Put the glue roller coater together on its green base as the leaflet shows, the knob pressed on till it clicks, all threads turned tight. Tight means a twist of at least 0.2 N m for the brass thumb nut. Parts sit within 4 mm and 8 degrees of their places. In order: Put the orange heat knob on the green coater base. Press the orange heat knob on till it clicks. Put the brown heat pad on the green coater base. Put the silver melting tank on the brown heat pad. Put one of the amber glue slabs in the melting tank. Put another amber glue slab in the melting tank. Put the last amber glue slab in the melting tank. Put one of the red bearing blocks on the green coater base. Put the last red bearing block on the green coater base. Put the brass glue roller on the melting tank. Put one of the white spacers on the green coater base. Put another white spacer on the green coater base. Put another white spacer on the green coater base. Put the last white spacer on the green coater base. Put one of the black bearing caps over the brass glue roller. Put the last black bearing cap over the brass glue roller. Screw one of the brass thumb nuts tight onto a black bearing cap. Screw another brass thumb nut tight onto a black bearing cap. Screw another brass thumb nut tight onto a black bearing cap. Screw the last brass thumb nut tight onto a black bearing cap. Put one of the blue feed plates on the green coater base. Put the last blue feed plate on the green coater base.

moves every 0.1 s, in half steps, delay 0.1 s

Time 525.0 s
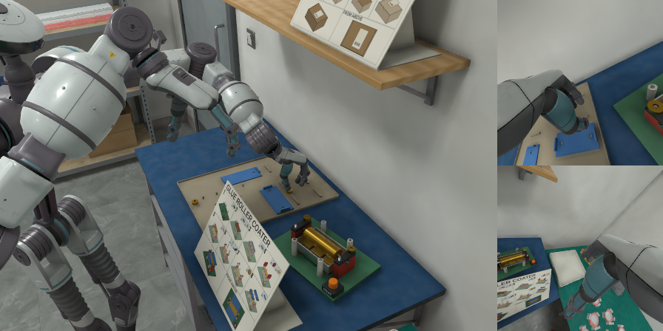C534 R468620455500600501593500464119t521486652i530630654m506630655e378622387 L525748588500600499419499441035t522470653i530415654m506414654e441655663

L483514594502444502500e486500516
L483524584502456502500e486504514
L483540570502474502500
L492540548502488500500
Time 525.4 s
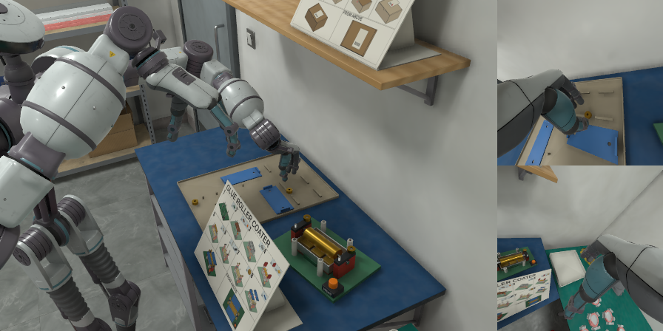C534 R468620455500600501593500464119t521486652i530630654m506630655e378622387 L521751608500600499449499414035t522470653i530415654m506414654e437655667

L496542528
L498540514
L498532506500498500500
L498522502
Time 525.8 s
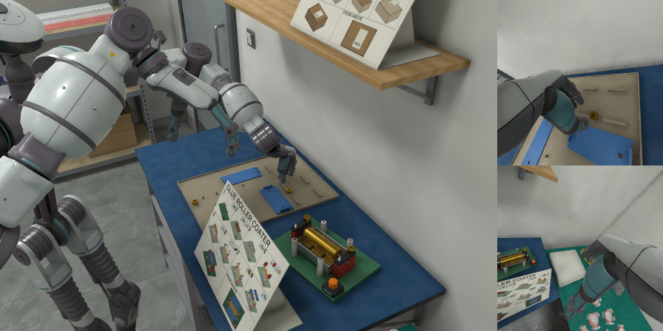C534 R468620455500600501593500464119t521486652i530630654m506630655e378622387 L519759615500600500453500412035t522470653i530415654m506414654e436657669

L500508500500500500500
hold
L500500500
hold
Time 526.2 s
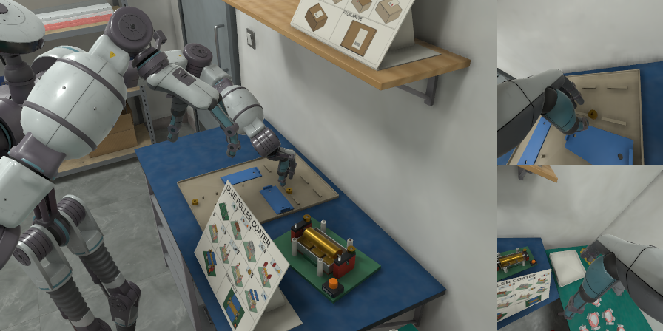C534 R468620455500600501593500464119t521486652i530630654m506630655e378622388 L519762615500600500454500411035t522470653i530415654m506414654e436658668

hold
hold
L504508498t500501500i500499500m500499500
L508514496
L510518494i500499500
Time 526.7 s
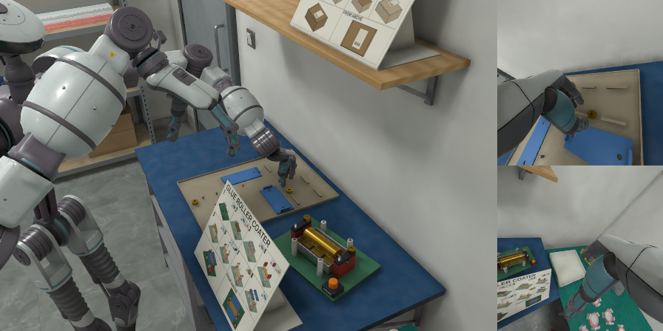C534 R468620455500600501593500464119t521486652i530630654m506630655e378622388 L520763615500600500454500411036t522470653i530414654m506414654e436659668

L512520494
L512528494
L512536494e516512480
L508540496e514512480
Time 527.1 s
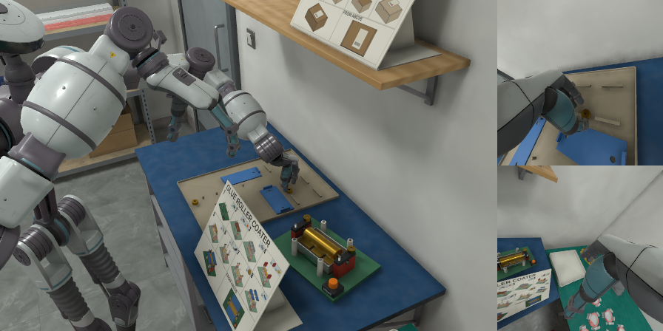C534 R468620455500600501593500464119t521486652i530630654m506630655e378622388 L522769614500600500454499411037t521471653i530414654m505413654e438661665

L504536498
L500522498
hold
L498502502
